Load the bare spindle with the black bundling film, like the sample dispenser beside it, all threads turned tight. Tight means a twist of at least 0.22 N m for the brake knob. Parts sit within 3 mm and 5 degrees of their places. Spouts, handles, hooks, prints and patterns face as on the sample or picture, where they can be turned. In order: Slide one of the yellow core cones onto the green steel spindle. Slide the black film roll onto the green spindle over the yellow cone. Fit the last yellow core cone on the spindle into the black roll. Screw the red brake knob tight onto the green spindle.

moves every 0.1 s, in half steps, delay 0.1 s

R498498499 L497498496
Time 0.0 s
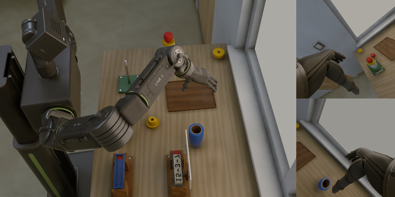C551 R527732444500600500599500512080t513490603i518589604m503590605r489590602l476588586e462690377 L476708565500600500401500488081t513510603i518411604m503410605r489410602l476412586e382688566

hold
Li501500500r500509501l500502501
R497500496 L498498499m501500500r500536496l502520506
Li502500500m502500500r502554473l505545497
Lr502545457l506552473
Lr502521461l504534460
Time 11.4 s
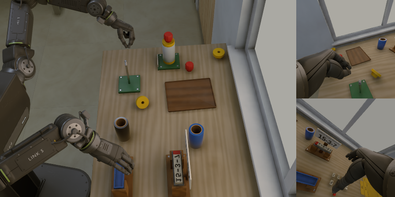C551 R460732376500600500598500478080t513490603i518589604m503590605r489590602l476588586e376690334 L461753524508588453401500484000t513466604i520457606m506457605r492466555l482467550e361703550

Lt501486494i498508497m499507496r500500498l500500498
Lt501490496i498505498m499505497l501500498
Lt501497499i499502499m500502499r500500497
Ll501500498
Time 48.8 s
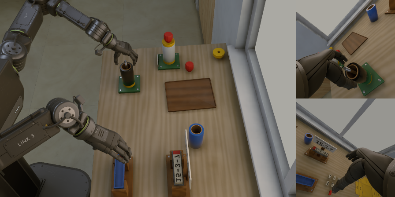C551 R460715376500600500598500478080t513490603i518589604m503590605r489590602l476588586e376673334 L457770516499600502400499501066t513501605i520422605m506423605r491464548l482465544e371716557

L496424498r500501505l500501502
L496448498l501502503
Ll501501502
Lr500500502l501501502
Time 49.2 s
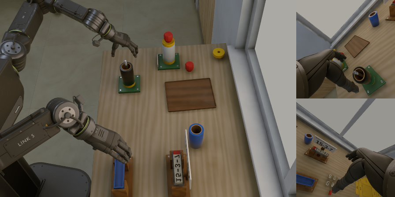C551 R460715376500600500598500478080t513490603i518589604m503590605r489590602l476588586e376673334 L457759516499600502400499501081t513508604i520413605m506414605r491466553l482467548e370715557

hold
Ll500500501
hold
B502501500
B509502502
B519505504
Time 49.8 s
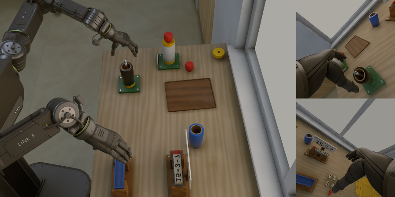C551 R460715376500600500598500478080t513490603i518589604m503590605r489590602l476588586e376673334 L457758516499600502400499501081t513508604i520413605m506414605r492466555l482468549e371715557

B530507506
B539510507
B547512509
B552513510
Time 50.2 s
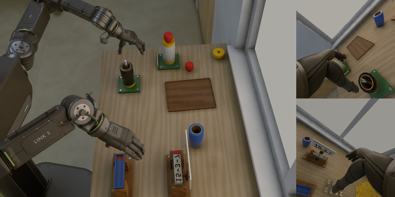C551 R475715378500600500598500480080t513490603i518589604m503590605r489590602l476588586e396673336 L469758519499600502400499499081t513508604i520413605m506414605r492466555l482468550e385715559

B556514511
B558515511
B559515511
B557514510
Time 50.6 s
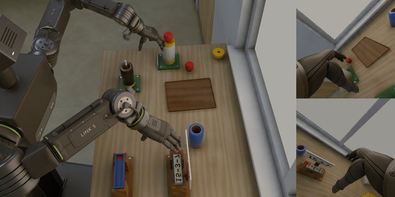C551 R501715384500600500599500483080t513490603i518589604m503590605r489590602l476588586e423673339 L491758524499600502400499496081t513508604i520413605m506414605r492466555l482468550e405715561

B553514510
B547512509
B540510508
B532508506
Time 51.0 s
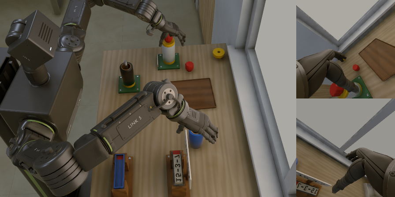C551 R523715389500600500599500485080t513490603i518589604m503590605r489590602l476588586e442673341 L509758529498600502400499494081t513508604i520413605m506414605r492466555l482468550e419715563

B522506504
B511503502
hold
hold
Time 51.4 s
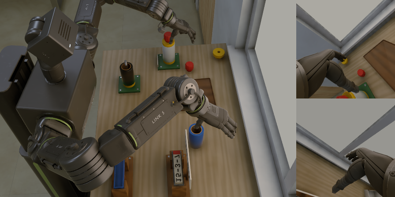C551 R534715392500600500599500487080t513490603i518589604m503590605r489590602l476588586e453673343 L518758531498600502400499492081t513508604i520413605m506414605r492466555l482468550e427715565

hold
hold
hold
hold
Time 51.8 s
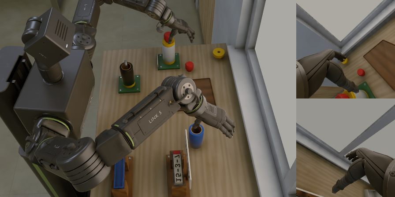C551 R533715392500600500599500487080t513490603i518589604m503590605r489590602l476588586e453673343 L517758531499600502400499492081t513508604i520413605m506414605r492466555l482468550e428715565

hold
hold
hold
hold
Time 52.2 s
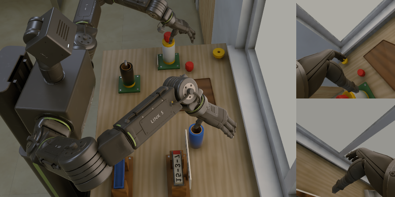C551 R533715392500600500599500487080t513490603i518589604m503590605r489590602l476588586e453673343 L517758531499600502400499492081t513508604i520413605m506414605r492466555l482468550e428715565

L502500501
L514508507500494500500
L531520514500488500500
L554534527500478500500
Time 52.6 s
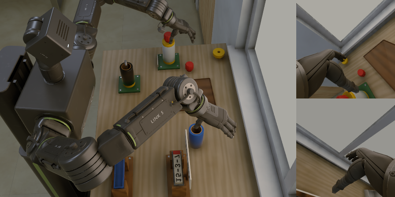C551 R533715392500600500599500487080t513490603i518589604m503590605r489590602l476588586e453673343 L518758532499600502400499492081t513508604i520413605m506414605r492466555l482468550e428715565

L573546537500468500500
L586554542499460497500
L589556546499454497500
L589556546502452496500
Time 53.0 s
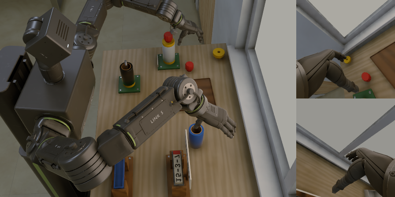C551 R533715392500600500599500487080t513490603i518589604m503590605r489590602l476588586e453673343 L531766538498600501404498474081t513508604i520413605m506414605r492466555l482468550e441722563

L585554544501450498500
L586554542501450498500
L588556543501450498500
L590562544502452496500
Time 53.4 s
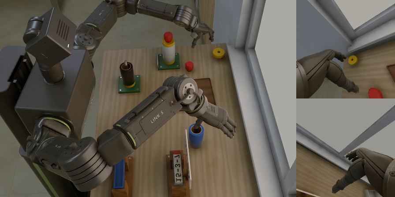C551 R533715392500600500599500487080t513490603i518589604m503590605r489590602l476588586e453673343 L545776546498600499414498449081t513508604i520413605m506414605r492466555l482468550e455730558

L589566546502452496500
L578566541502458496500
L564562532504466497500
L542552519504478497500
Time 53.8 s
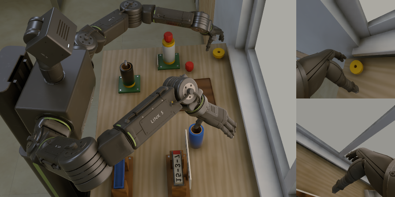C551 R533715392500600500599500487080t513490603i518589604m503590605r489590602l476588586e453673343 L558785552499600499428498430081t513508604i520413605m506414605r492466555l482468550e466736550

L522538510
L507522503
L500510500501498498500
hold
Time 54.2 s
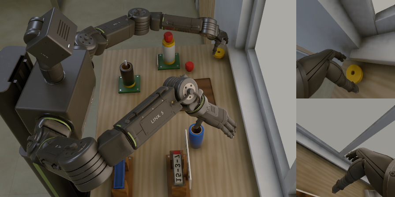C551 R533715392500600500599500487080t513490603i518589604m503590605r489590602l476588586e453673343 L564793555500600500435500424081t513508604i520413605m506414605r492466555l482468550e472740544

hold
hold
L495508497t500494501i500504500m500503500e503498499
L492520498t500492501i500506500m500506500
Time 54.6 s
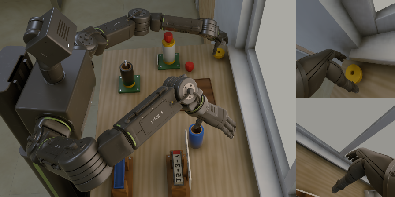C551 R533715392500600500599500487080t513490603i518589604m503590605r489590602l476588586e453673343 L564793555500600500436500424081t513508604i520413605m506414605r492466555l482468550e472740544

L492530498i500506500
L492534498t499494500i500505500m500506500
L495528497t499495500i500506500m500506500
L496522498t500495500i500506500m500505500
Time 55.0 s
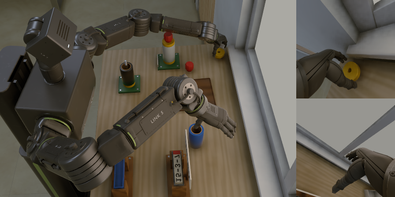C551 R533715392500600500599500487080t513490603i518589604m503590605r489590602l476588586e453673343 L563799555500600500436500424064t513498605i520422605m506422605r492466555l482468550e472741544

Lt500495500i500506500m500505500
Lt500495500i500506500m500505500
L496500498t500496500i500506500m500505500
Lt500496500i500506500m500505500
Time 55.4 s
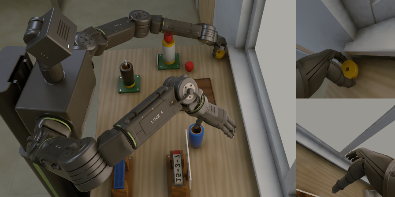C551 R533715392500600500599500487080t513490603i518589604m503590605r489590602l476588586e453673343 L563801555500600500436500424053t513494605i520429605m506427605r492466555l482468550e472742543

Lt500501500i499500500m500505500
Li500499500m500505500
Lt500495500i500503500m500501500
Lt501484499i500508500m500504499r500500498l500499499
Lt501475497i499512499m499508498l501500498
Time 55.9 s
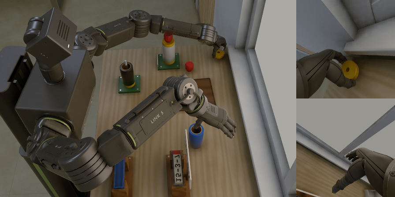C551 R533715392500600500599500487080t513490603i518589604m503590605r489590602l476588586e453673343 L563801555500600500436500424052t512495604i520430605m506432605r492466555l482468550e472742544

Lt502475496m499510498r500500498
Li499513498m500511498r500500498l501500498
Li499514498r500500498l501500498
Lr500500498
